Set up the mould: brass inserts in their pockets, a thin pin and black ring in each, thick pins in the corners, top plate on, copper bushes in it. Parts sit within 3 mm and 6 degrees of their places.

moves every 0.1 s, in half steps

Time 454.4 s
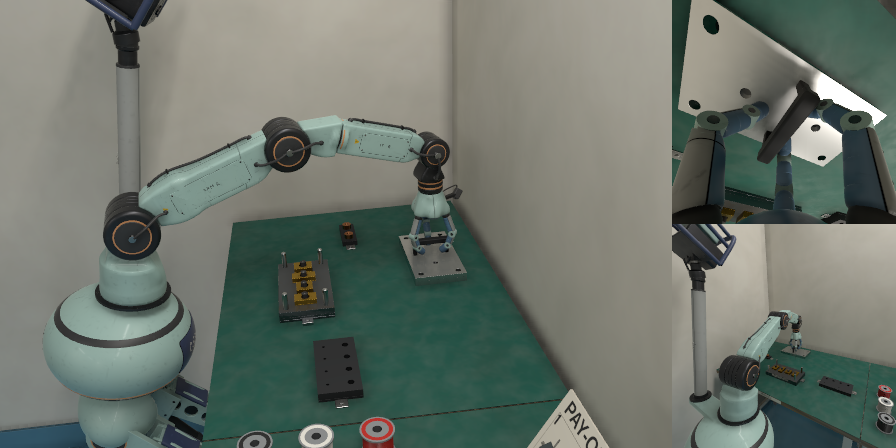C525 R541690626500600500508500400040t500474647i525514646m475515646e458611604

Rt500506500i496498500m504498500
Rt500506500i496498500m504497500
Rt500506500i496498500m504497500
Rt500506500i496498500m504497500
Rt500506500i496498500m504498500
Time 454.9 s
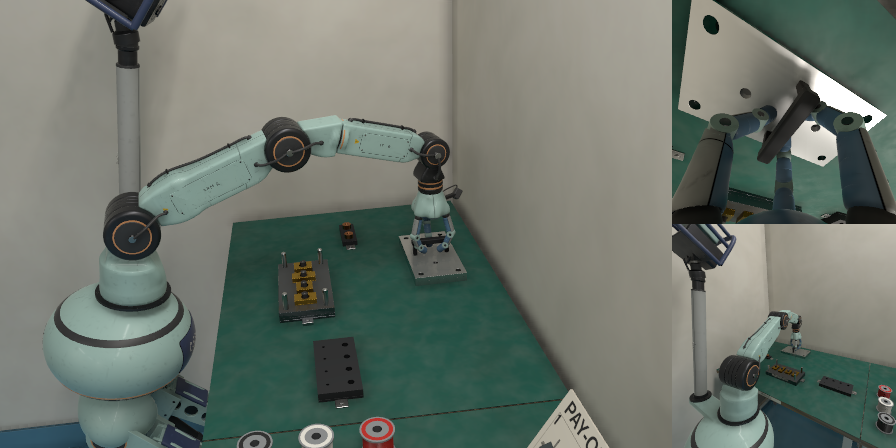C525 R541690626500600500508500400024t500483647i519511646m481511646e458611604

Rt500506500i496498500m504498500
Rt500506500i496498500m504498500
Rt500506500i496498500m504497500
Rt500506500i496497500m504497500
Rt500502500i496497500m505497500
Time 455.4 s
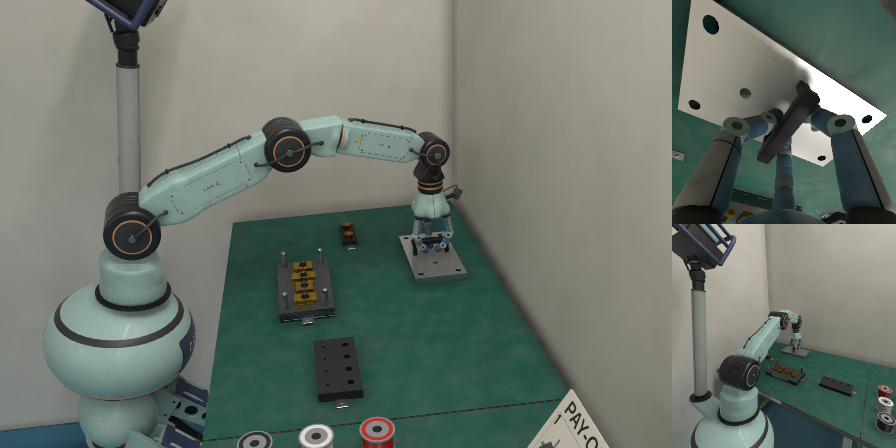C525 R541690626500600500508500400012t500491648i514509647m486509647e458611604

Rt500500499i496497500m505497500
Ri495497500m506496500
R499500502i495496499m506496499
Ri494496499m507495498
Ri494496499m507495499
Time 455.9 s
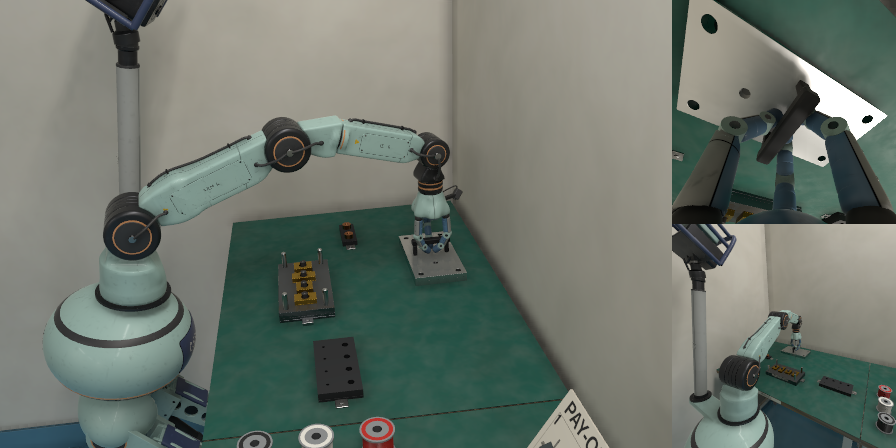C525 R541690626500600500508500400007t500490647i510507648m491507648e458611604

Ri494496499
Ri497497498m503496498
R501490503t500512494i485490490m515489489
R501480503t500522486i474483477m527482476
R499466502t500528479i467479467m534478465
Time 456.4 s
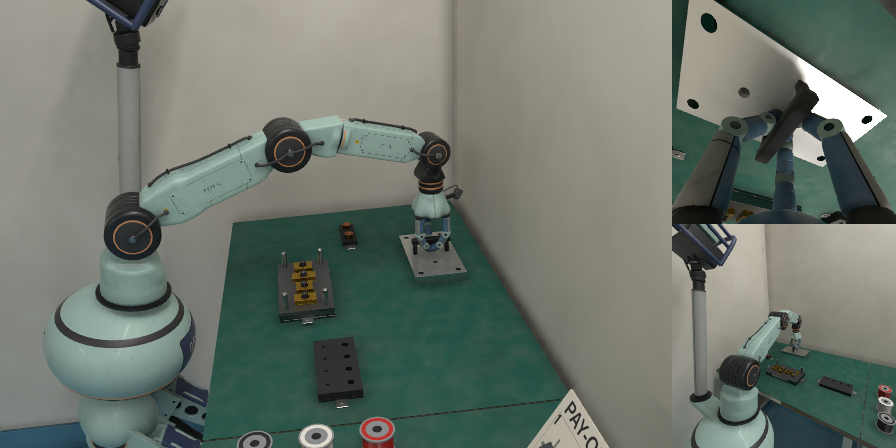C525 R541690626500600500508500400000t500491646i506504646m495504646e458611604

R499452502t500528480i468480469m532479467
R498446499m532480469
R500440500i469482471
R500446500
R498460499
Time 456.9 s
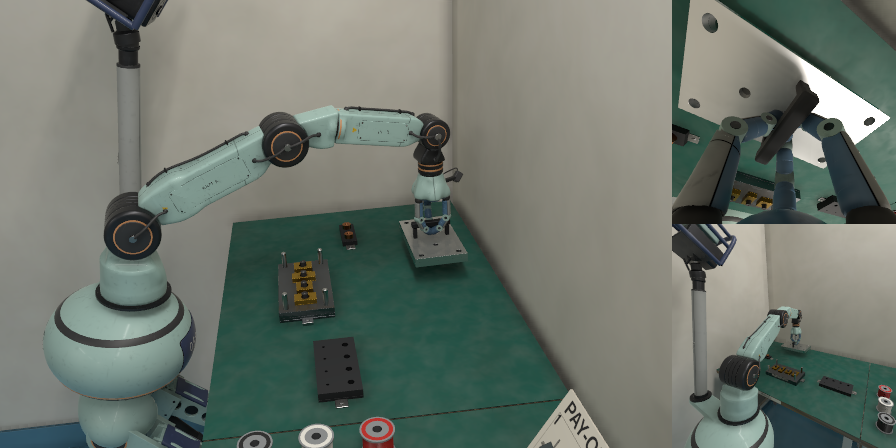C525 R541678626500600500508500400000t500492646i505504645m496504646e457608604

R498478499
R498486499
hold
hold
hold
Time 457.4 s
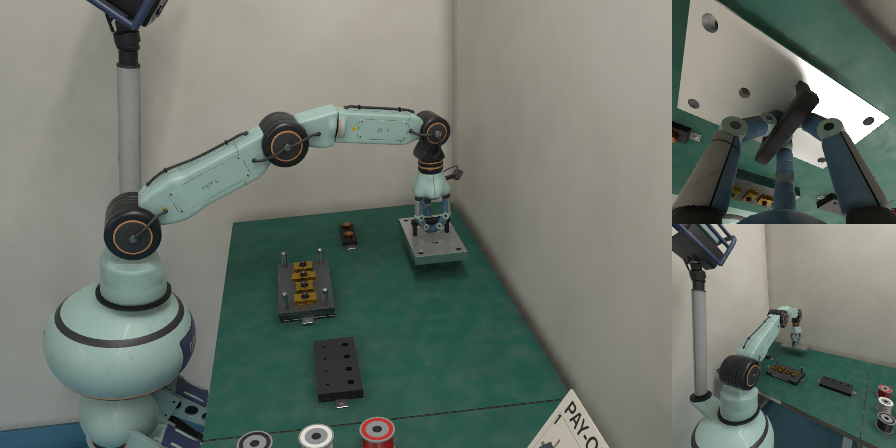C525 R541677626500600500508500400000t500492646i505504645m496504646e457608604

hold
R496488498
hold
hold
hold
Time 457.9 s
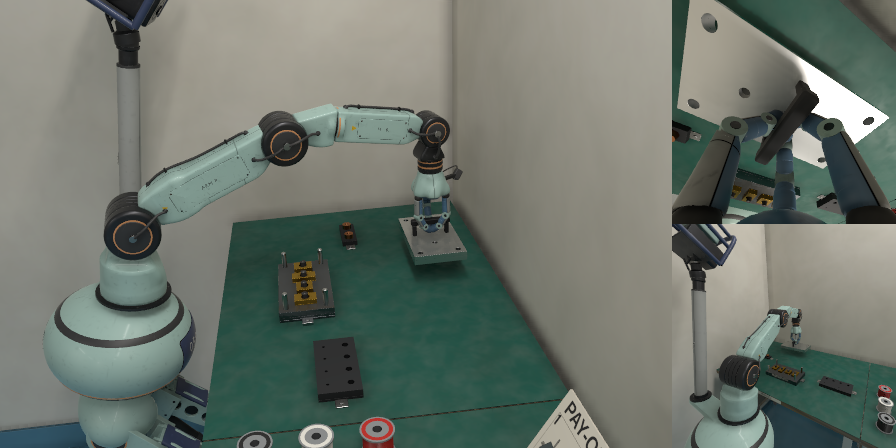C525 R541677626500600500508500400000t500492646i505504645m496504646e457607604

R485488494
R470484488
R452480480
R439478475
R422478468
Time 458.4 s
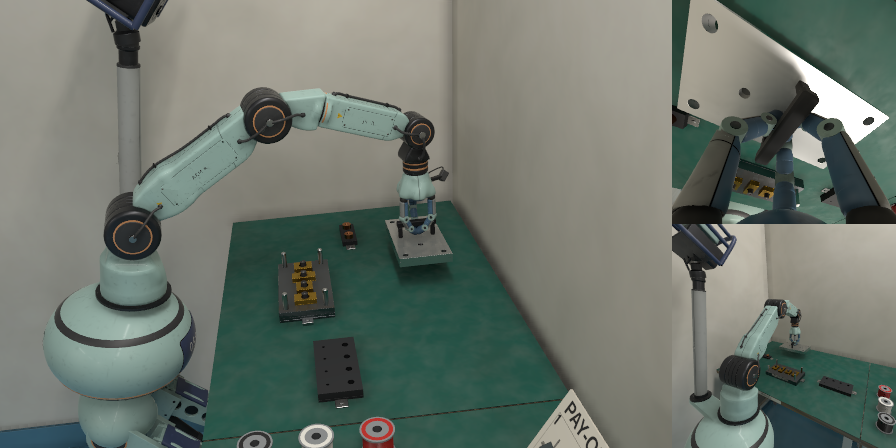C525 R530676622500600500508500400000t500492646i505504645m496504646e450593601

R411478464502500501500
R405478462
R407476462
R408476465
R407476464
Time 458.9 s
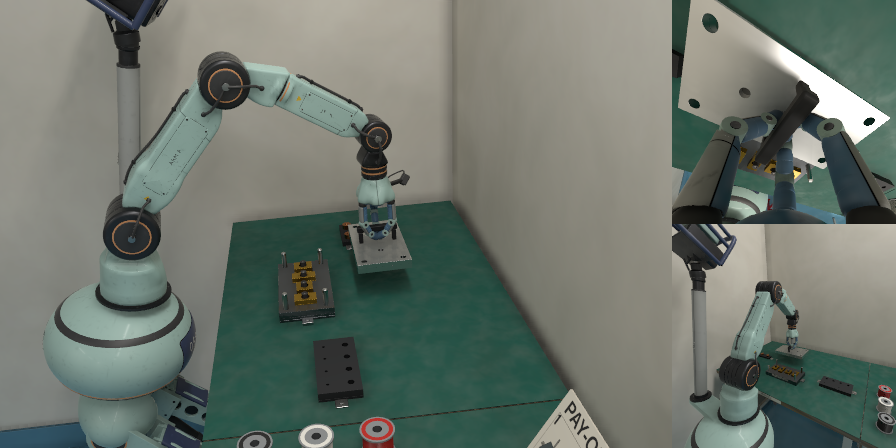C525 R505673612500600501508501400000t500492646i505504645m496504646e431571594

R407476462501500503500
R408476461
R409478463
R407478462
R409480463501500503500
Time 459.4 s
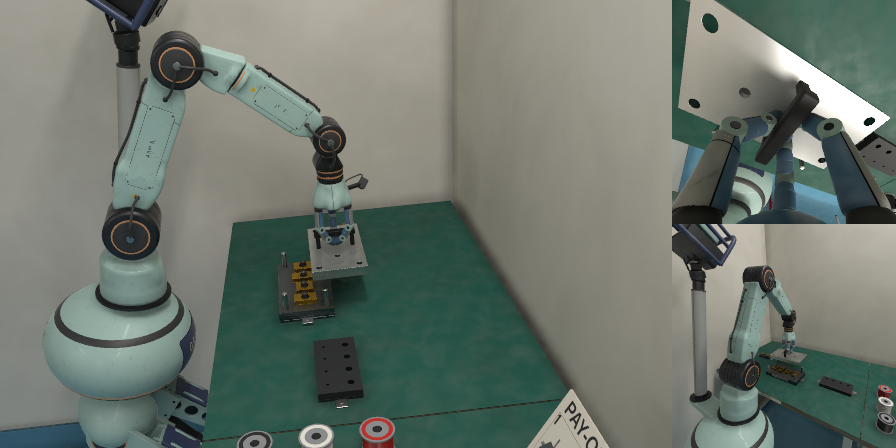C525 R479669602500600501508501400000t500492646i505504645m496504646e411558588

R411482464
R422490468
R437500474
R459508483
R478510491502500501500
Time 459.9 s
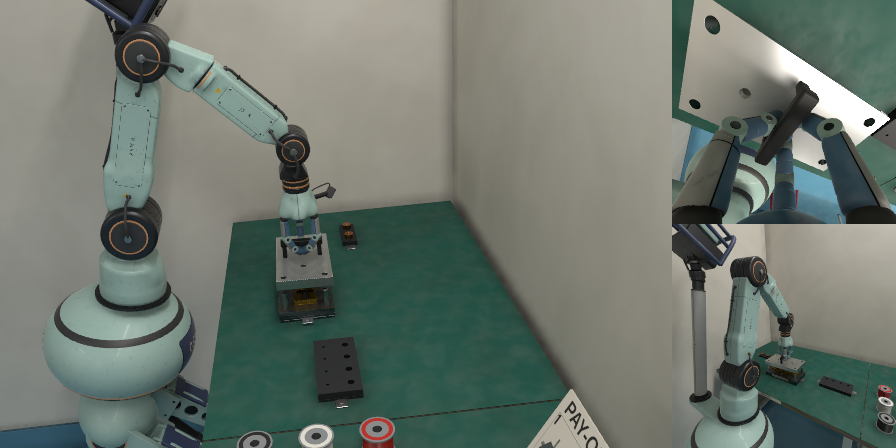C525 R462671596499600502508502400000t500492646i505504645m496504646e397553585

R493504497
hold
hold
hold
R501496498502500501500
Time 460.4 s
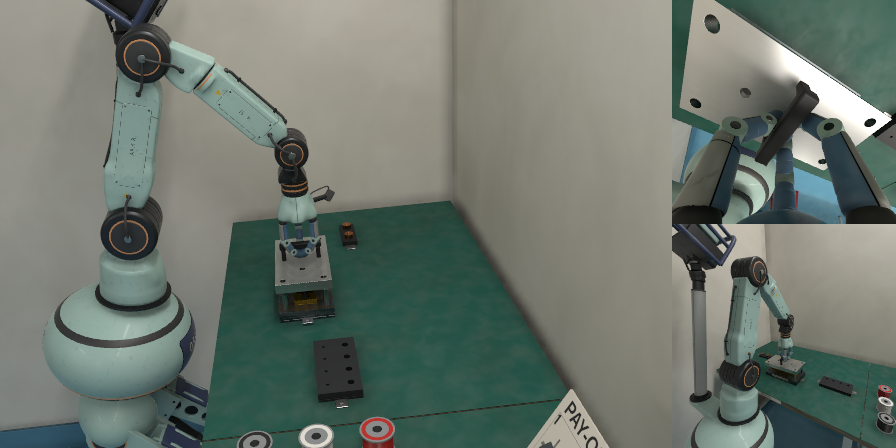C525 R462672595499600503508503400000t500492646i505504645m496504646e397553585

R503502499
R501502498502500501500
R500500500
R498502499
R500508500
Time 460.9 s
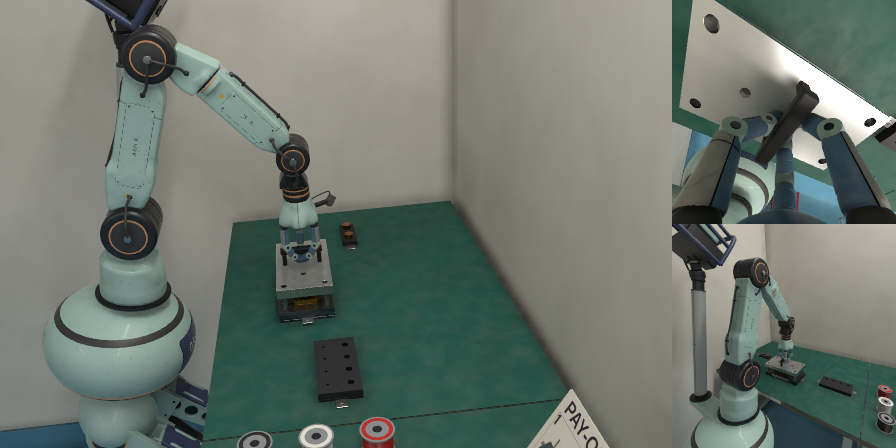C525 R462676595499600504508504400000t500492646i505504645m496504646e400554585

R500512500
R500512500
R498512499
R498510499
hold
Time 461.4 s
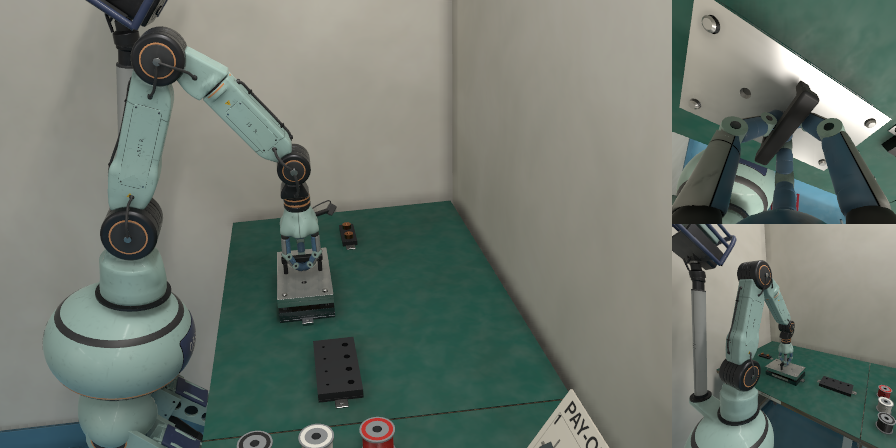C525 R462681595499600504508504400000t500492646i505504645m496504646e404555586

R500494500
hold
hold
R500500500t500521487i476485480m525485479
Rt500507496i491494494m510494494
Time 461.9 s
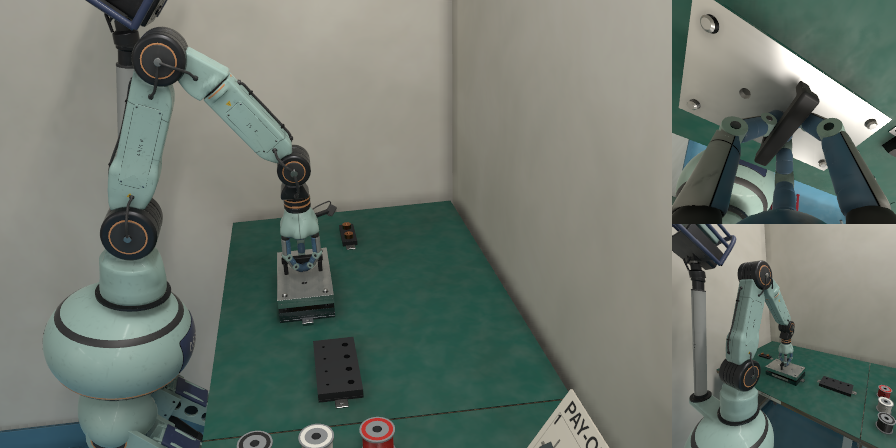C525 R462682595499600504508504400000t500492646i505503645m495504646e404555586

Rt500499500i501501500m499501500
Rt500497500i502502500m498502500
Rt500495500i504502500m496502500
Rt500482500i514507500m485508500
Rt500473500i527514500m472514499
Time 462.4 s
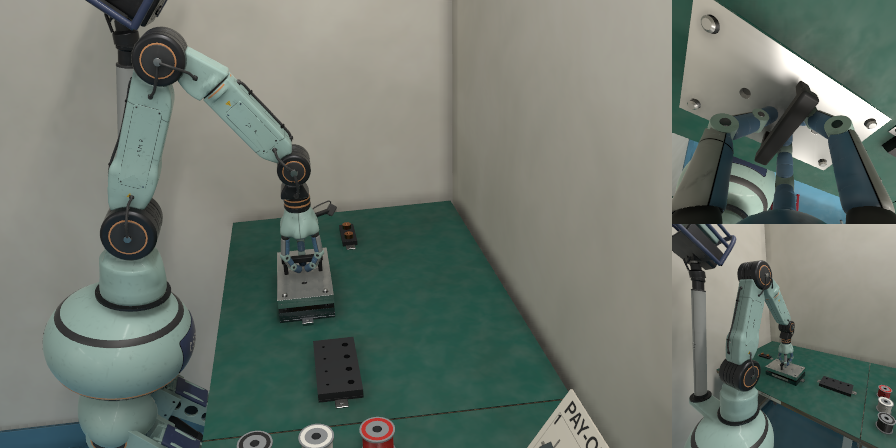C525 R462681595499600504508504400020t500479646i514509645m486509646e404555586

Rt500479501m476512500
Rt500489500i514508501m486507500
hold
Ri500500501
hold
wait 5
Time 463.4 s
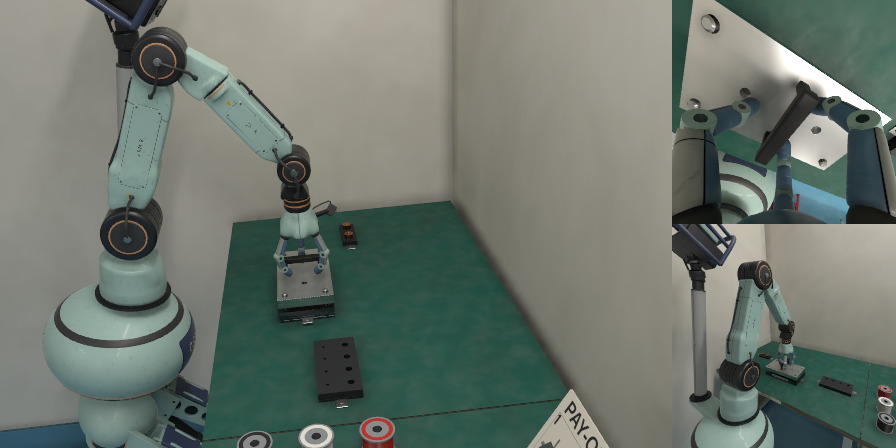C525 R462681595499600504508504400058t500463646i532519647m468519646e404555586

R502490501
R502478501
R500472500
R500472500
R500470500
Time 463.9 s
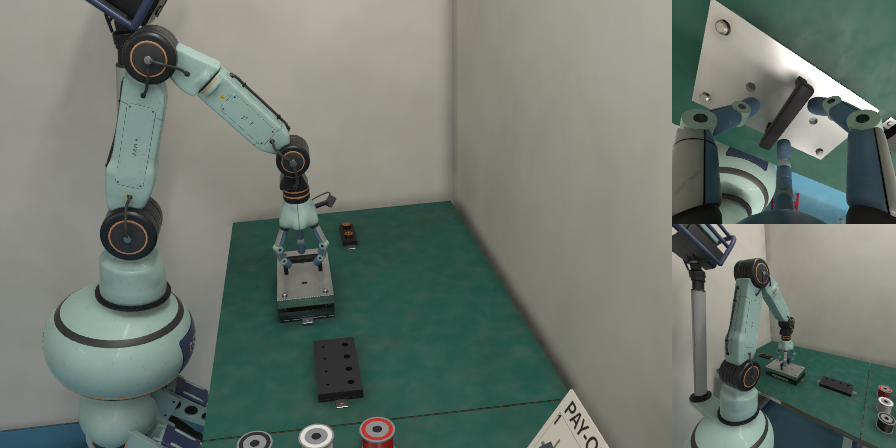C525 R462675595499600504508504400058t500463646i532519647m468519646e400554585

R501470503
R504468510500492500500
R509472525500484500500
R522484552500478500500
R533498578498476499500
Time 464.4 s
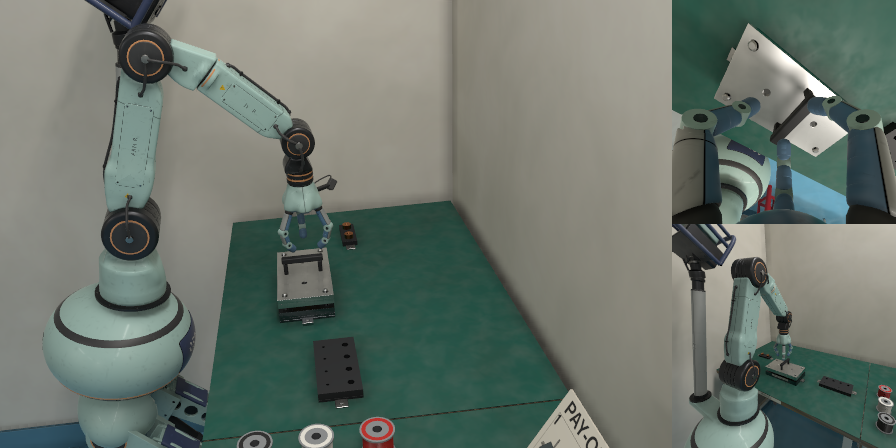C525 R466669604499600503521504402058t500463646i532519647m468519646e398553586

R538512593498474499500
R539520596500472500500
R542522599501470498500
R541522601501470498500
R539524600501470498500
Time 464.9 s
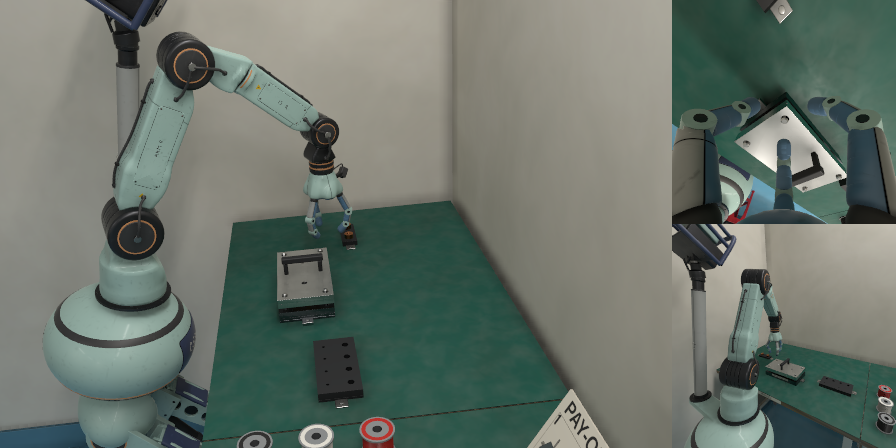C525 R477674630498600501546502411058t500463646i532519647m468519646e414560595

R540524598501470498500
R541524601501470498500
R541524596501472498500
R536528588501472498500
R530530575501474498500
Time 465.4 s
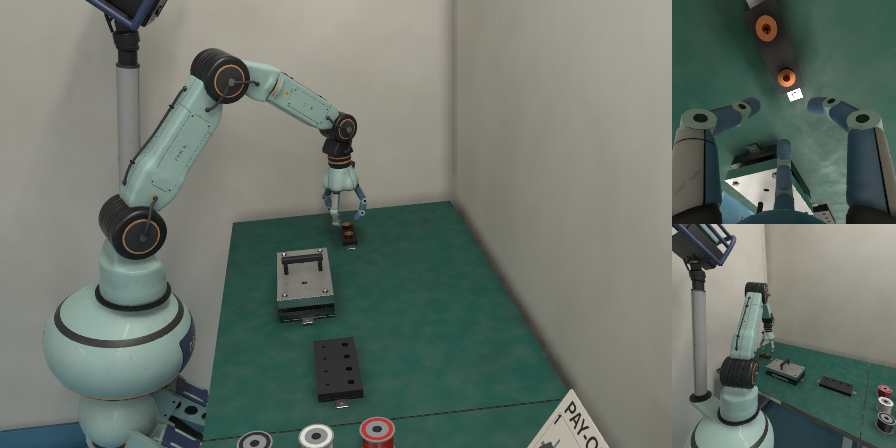C525 R487681655499600500568501427058t500463646i532519647m468519646e427572610

R523530550501476498500
R512526529501478498500
R504514510503486499500
R501504503
hold
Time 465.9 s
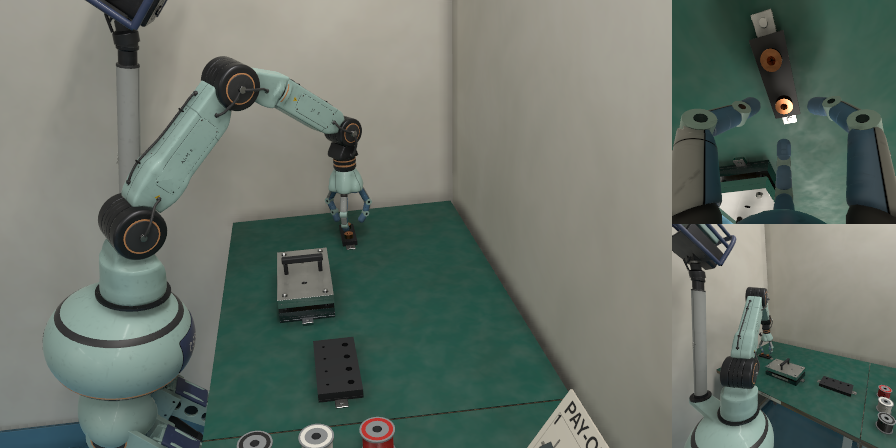C525 R490685661499600500577501436058t500463646i532519647m468519646e431578616

hold
R501510498t500505500i495497500m505497500
R501520498t500509500m508495500
R500530500498500499500t500504500i495497500m504498500
R500534500t500504500i495497500m504498500
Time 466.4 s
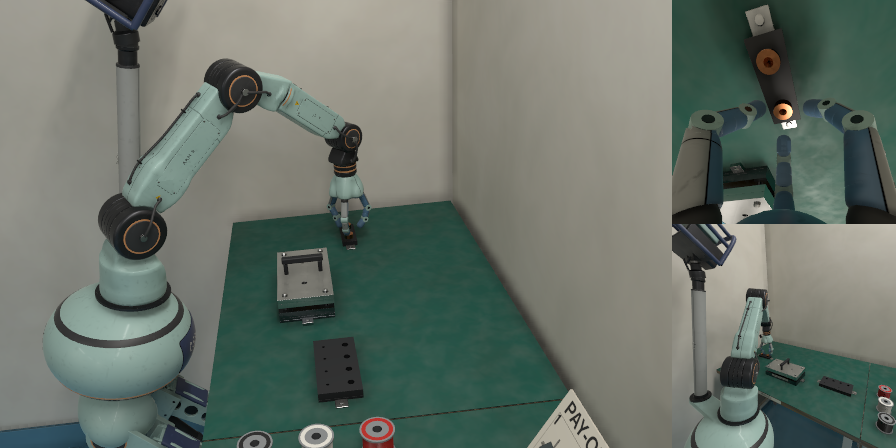C525 R490690661500600499577500436046t500469646i527516647m473515646e432579616

R498530499t500503499i496497498m503498499
R500520500t500511496i486492494m513492495
R500510500t500503499i495497498m505497499
Rt500509498i488493496m512494496
Rt500496503i506504504m495503503
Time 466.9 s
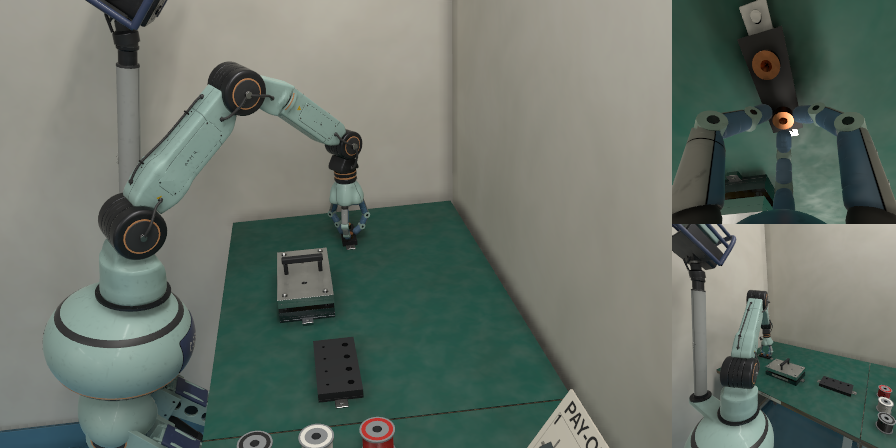C525 R490694661500600499577500436026t500477644i517510643m482510644e434581618

Ri507504503m494504503
Rt500494502
Rt500504500i498499501m502499501
R500502500t500505500i497498500m504498500
R500504500t500505500i496498500m504497500
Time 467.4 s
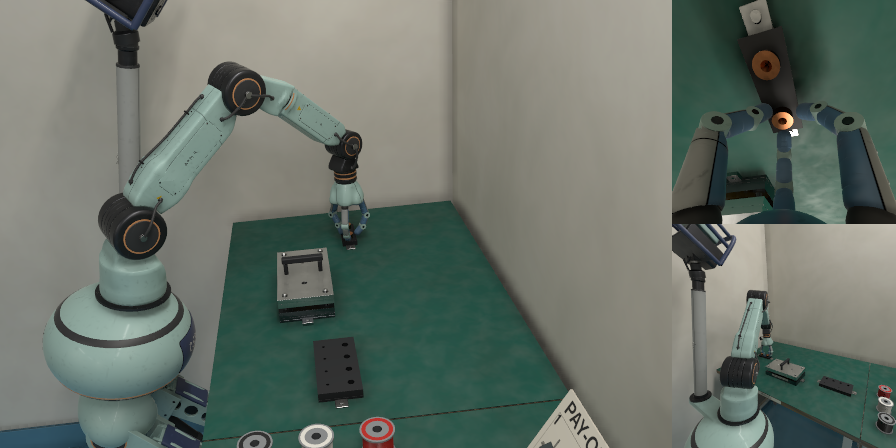C525 R490694661500600500577500436030t500478646i520512646m480512647e434581618

Rt500504500i496498500m504497500
Rt500505500i496498500m504497500
Rt500505500i496498500m504498500
Rt500505500i496497500m505498500
Rt500499500i496497500m500500499
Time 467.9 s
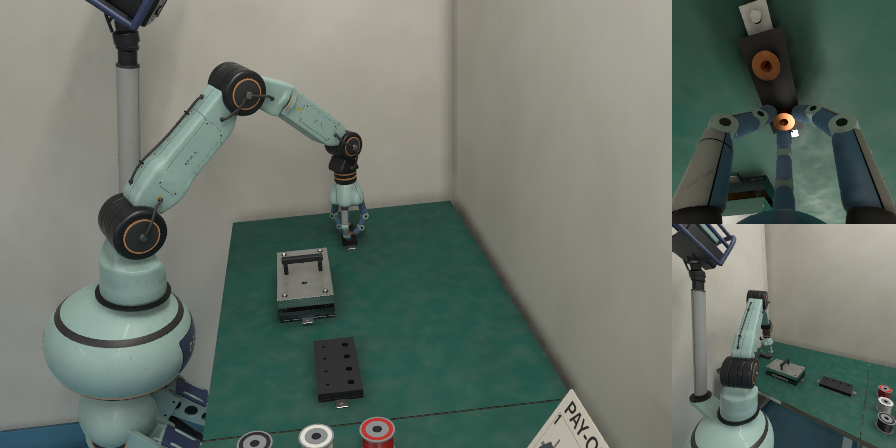C525 R490694661500600500577500436021t500482647i516509647m484510647e434581618

R500496500t500504498i496497498m505497497
R500486500t500509496i491495495m510494495
R499476497m511494495
R498466495501498498500m510494495
R494460483500496500500
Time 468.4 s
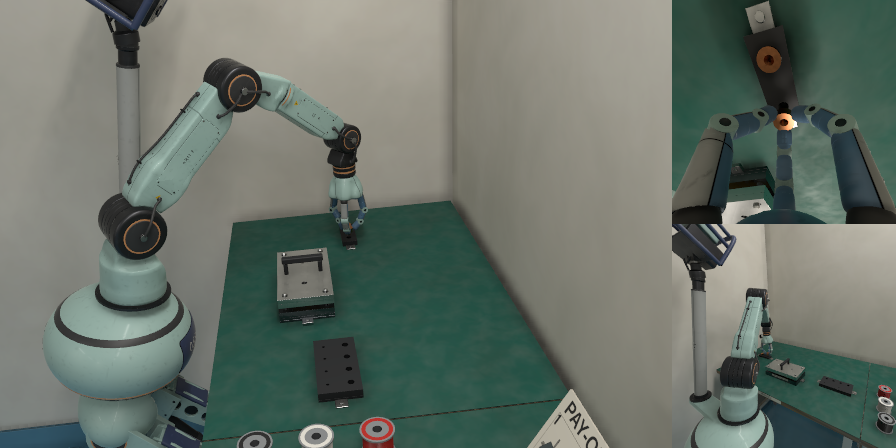C525 R490688660501600500578499437019t500483647i515509646m485509646e432579616

R486456460500496500500i491495495
R480456438500496500500
R474458420500496500500
R471466413499496502500t500509495i490494494m511492494
R470470410499494502500t500510495i488493493m512491493
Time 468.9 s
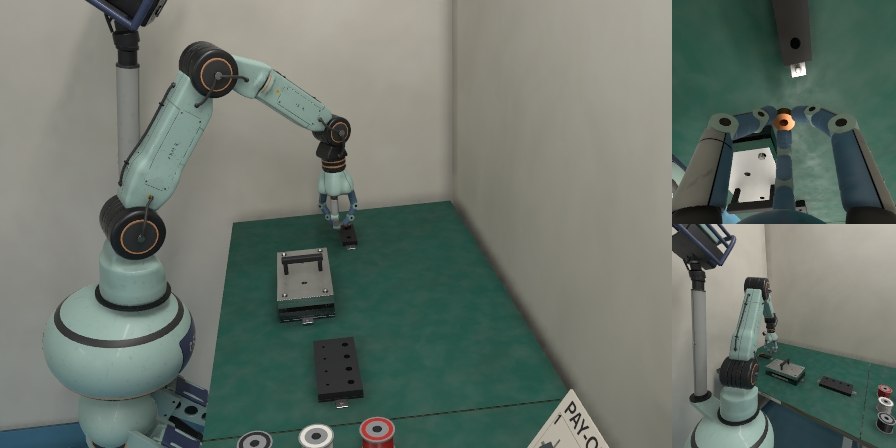C525 R484678643501600500580500440019t500483647i515509646m485509646e423567604

R470472408499494502500t500511495m513491493
R469472407500494500500
R469474407
R469474407497496501500
R470472408497494501500
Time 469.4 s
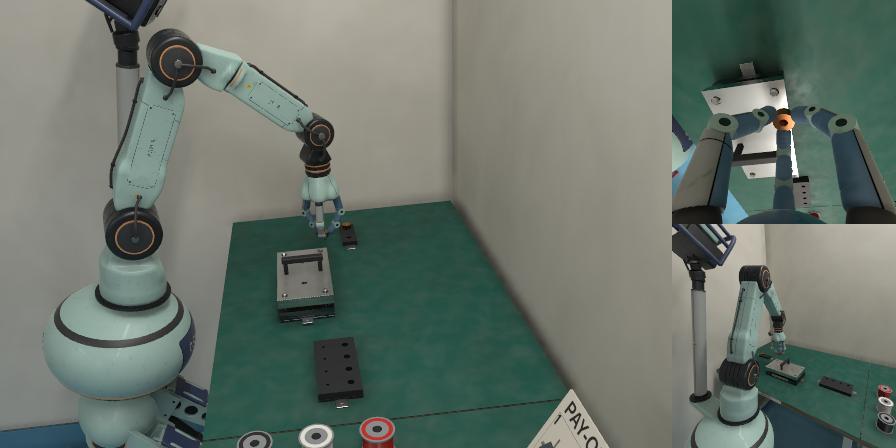C525 R475671618501600501583500444018t500483646i514509646m485509646e409557592

R470472408499494502500
R470474408499494502500
R470476408497494501500
R470488410497494501500
R471510413
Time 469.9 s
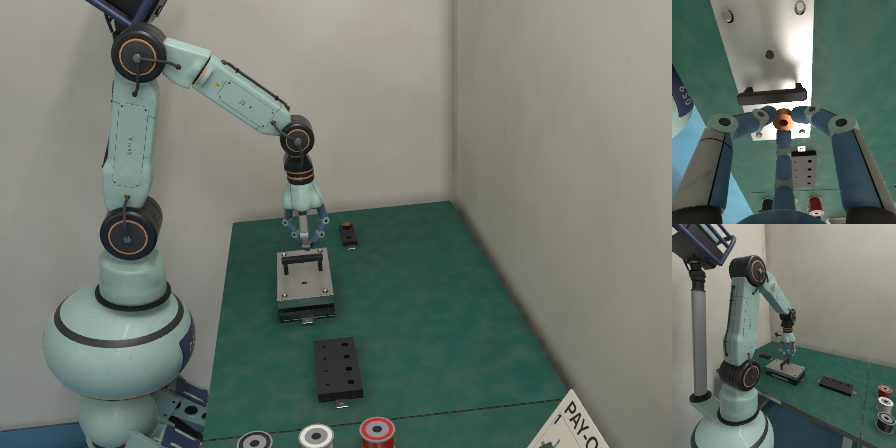C525 R465665591500600501586500449018t500483646i514509646m485509646e395552585

R479534429500496500500
R490554461498494499500
R495560485497496501500
R499546497497496501500
R500530500
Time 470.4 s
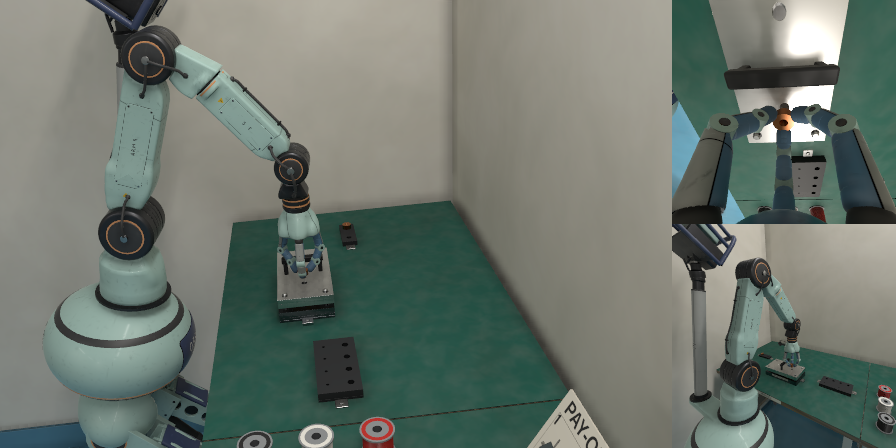C525 R463678583500600500588500452018t500483646i514509646m485509646e401554584

R500512500
hold
hold
R502504501499500502500
R504510502
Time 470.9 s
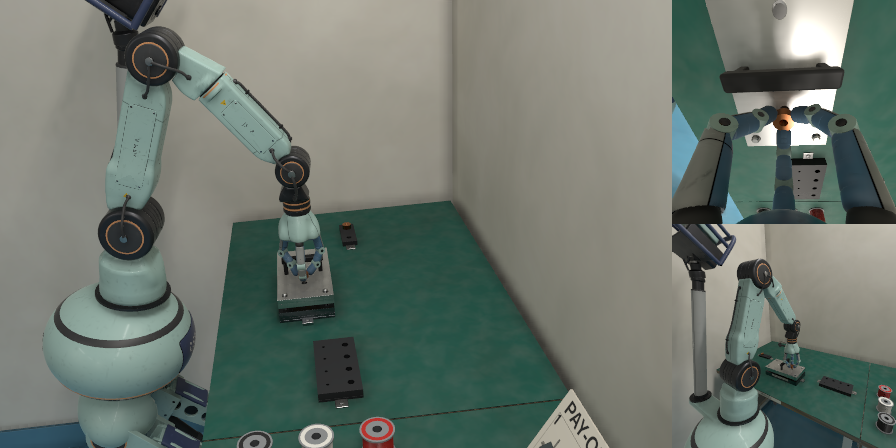C525 R463679583499600499588500453018t500483646i514509646m485509646e403555584

R502512501499500502500
R500510500
R500510500
R500512500i489492494m513491493
R500508500
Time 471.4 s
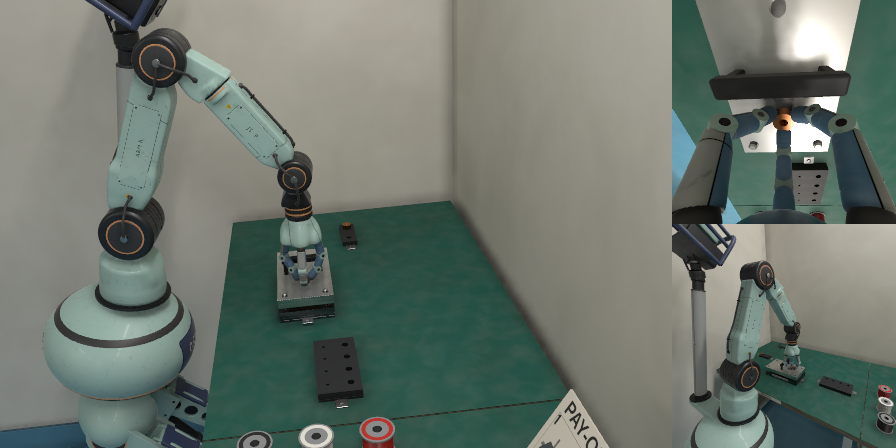C525 R463683583499600499588501453018t500483646i515509646m485509646e405556584

hold
hold
Rt500509496i492495496m510493495
Rt500503499i497498499m503498499
Rt500499500i501500500m499501500
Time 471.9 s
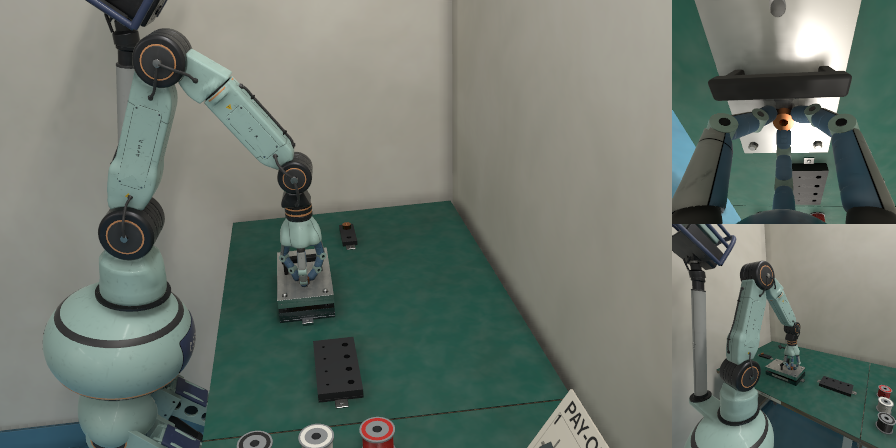C525 R463683583499600499588501452020t500482647i515509646m484509647e406556584

R500496500t500497500i503501500m497501500
R500488500t500495500i504502500m496502500
R500480500t500494500i505503500m496502500
R500466500500504500500t500496500i503502500
R502454505500508500500
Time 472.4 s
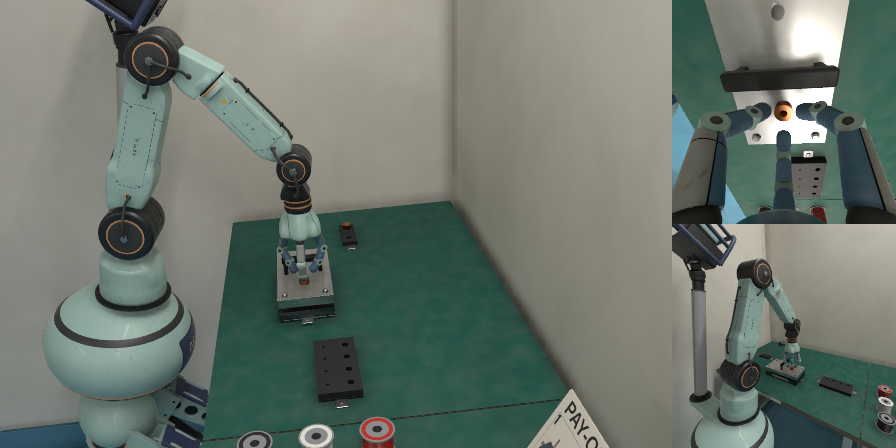C525 R463677584499600499587501451032t500475647i520511646m479511647e402554584

R506444522500510500500
R512440546500510500500
R519464575500512500500
R526492597500514500500
R529514605500514500500
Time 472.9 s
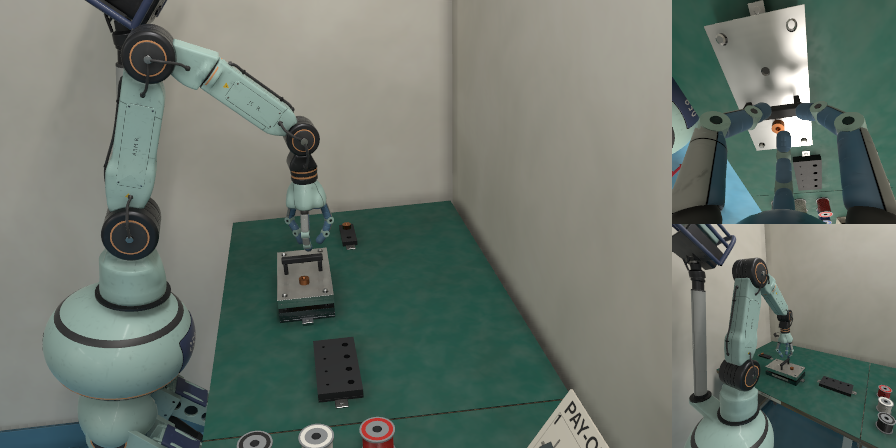C525 R468668601499600499581500441032t500475647i520512646m479512647e399553586

R527522604502514501500
R526526601502514501500
R527526604503514499500
R527526604501514498500
R528526606501514498500
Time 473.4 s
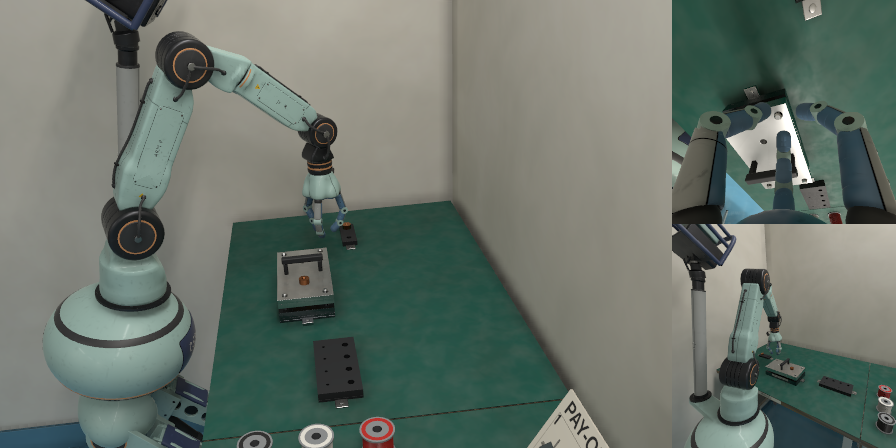C525 R476674629499600498572500431032t500475647i520512646m479512647e413560595

R528526606503514499500
R527526604503514499500
R527526604503514499500
R528526602503514499500
R527528604501512498500
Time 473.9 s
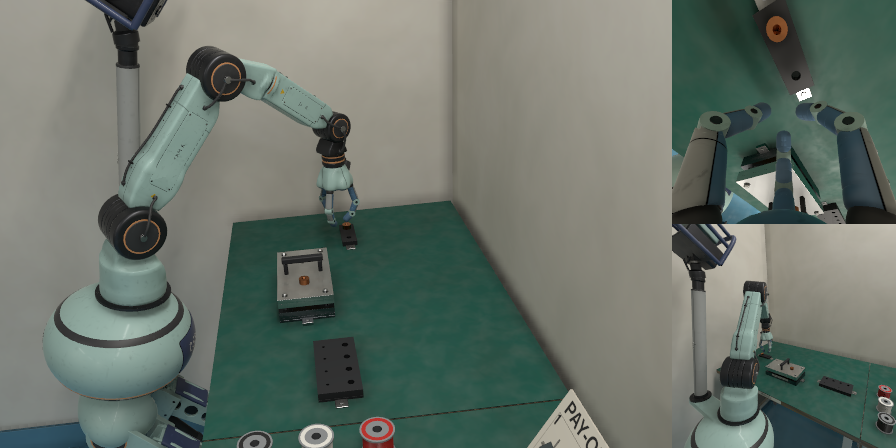C525 R484681657499600499562500422032t500475647i520512646m479512647e425571611

R527528599501512498500
R524530590503512499500
R518532568503510499500
R511534541503508499500
R506534517
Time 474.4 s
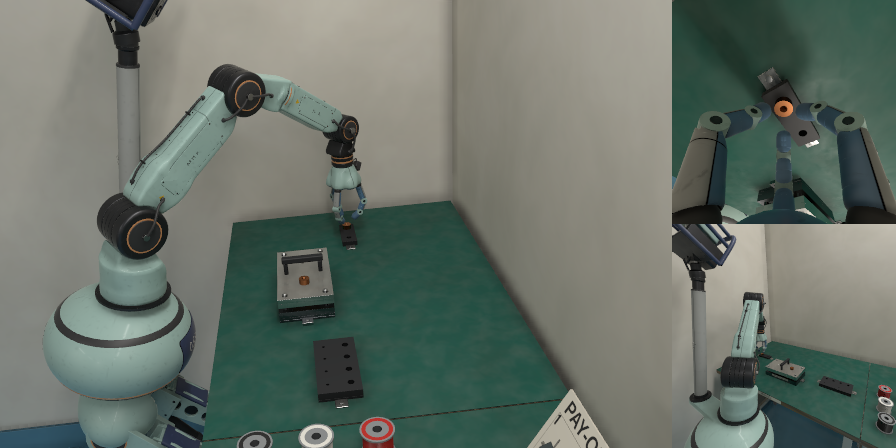C525 R489689676500600500555500417032t500475647i520512646m479512647e432584624

R501534503501502498500
R501528498
R500518500
hold
hold
hold
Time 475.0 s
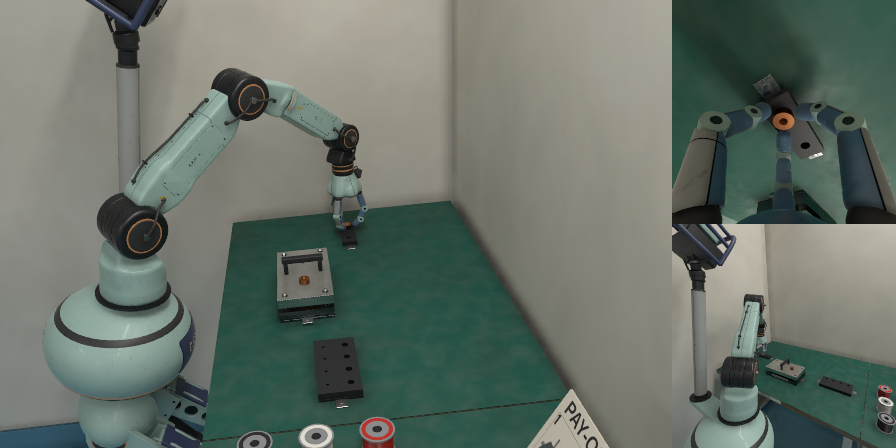C525 R489694676500600500555500416032t500475647i520512646m479512647e434586625

Rt500505500i497498501m505498500
R499502497
Rt500505500i496498500m505498500
Rt500505500i495497500m505497500
Rt500505500i495497500m505497500
